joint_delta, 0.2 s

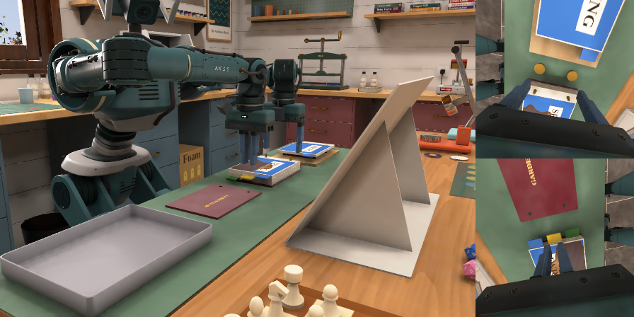R joints 97 24 -96 99 96 -86 -16, 438 -55 62, -1 0 -100, -100 0 1, 14. L joints 86 38 -82 105 88 -96 -23, 441 135 61, 0 0 -100, 100 -1 0, 90. Torso joints 259. Base. Camera 890 -880 291, -49 84 -23, 86 51 1

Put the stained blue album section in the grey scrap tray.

R483514489512481514502500 L483499491498482515496500 B500500500
